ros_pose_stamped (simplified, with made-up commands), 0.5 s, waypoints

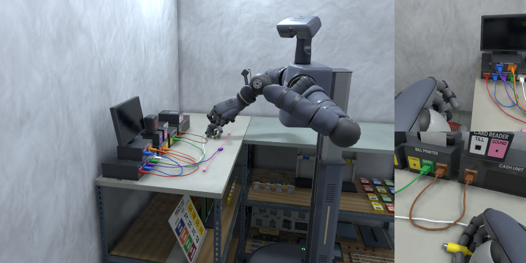R 470 -342 -2, 9 49 -87, 98 -19 0, 1, tips 17 34 106, 19 56 107, 6 44 71, -10 40 63, -21 40 56. L 399 360 289, 17 -47 -86, -94 -34 0, 15, tips 17 -26 106, 17 -69 108, 6 -43 74, -10 -40 66, -21 -40 59. Base. Camera 356 1632 636, 10 -95 -29, -99 -10 0
right_pose: {position: {x: 0.4703, y: -0.3425, z: -0.0018}, orientation: {x: -0.745, y: -0.616, z: -0.198, w: 0.163}}
right_gripper: {position: 0.0011}
right_thumb: {thumb_x: 0.0175, thumb_y: 0.0339, thumb_z: 0.1061}
right_index: {index_x: 0.0186, index_y: 0.0561, index_z: 0.1073}
right_middle: {middle_x: 0.0062, middle_y: 0.0438, middle_z: 0.0706}
right_ring: {ring_x: -0.0096, ring_y: 0.0399, ring_z: 0.0628}
right_little: {little_x: -0.0207, little_y: 0.0395, little_z: 0.0564}
left_pose: {position: {x: 0.3993, y: 0.3604, z: 0.2887}, orientation: {x: 0.790, y: -0.555, z: 0.212, w: 0.150}}
left_gripper: {position: 0.0153}
left_thumb: {thumb_x: 0.0168, thumb_y: -0.0257, thumb_z: 0.1060}
left_index: {index_x: 0.0171, index_y: -0.0688, index_z: 0.1080}
left_middle: {middle_x: 0.0060, middle_y: -0.0432, middle_z: 0.0744}
left_ring: {ring_x: -0.0101, ring_y: -0.0402, ring_z: 0.0660}
left_little: {little_x: -0.0213, little_y: -0.0396, little_z: 0.0594}
base: {forward: 0.0000, left: 0.0000, turn_left: 0.000}

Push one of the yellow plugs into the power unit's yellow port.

right_pose: {position: {x: 0.4726, y: -0.3088, z: 0.0687}, orientation: {x: -0.821, y: -0.510, z: -0.200, w: 0.159}}
right_gripper: {position: 0.0005}
right_thumb: {thumb_x: 0.0176, thumb_y: 0.0379, thumb_z: 0.1043}
right_index: {index_x: 0.0196, index_y: 0.0521, index_z: 0.1063}
right_middle: {middle_x: 0.0063, middle_y: 0.0438, middle_z: 0.0647}
right_ring: {ring_x: -0.0096, ring_y: 0.0399, ring_z: 0.0588}
right_little: {little_x: -0.0209, little_y: 0.0406, little_z: 0.0525}
left_pose: {position: {x: 0.3993, y: 0.3603, z: 0.2888}, orientation: {x: 0.790, y: -0.555, z: 0.212, w: 0.150}}
left_gripper: {position: 0.0154}
left_thumb: {thumb_x: 0.0167, thumb_y: -0.0257, thumb_z: 0.1060}
left_index: {index_x: 0.0167, index_y: -0.0690, index_z: 0.1078}
left_middle: {middle_x: 0.0060, middle_y: -0.0432, middle_z: 0.0746}
left_ring: {ring_x: -0.0101, ring_y: -0.0402, ring_z: 0.0662}
left_little: {little_x: -0.0210, little_y: -0.0396, little_z: 0.0594}
base: {forward: 0.0002, left: 0.0000, turn_left: -0.001}
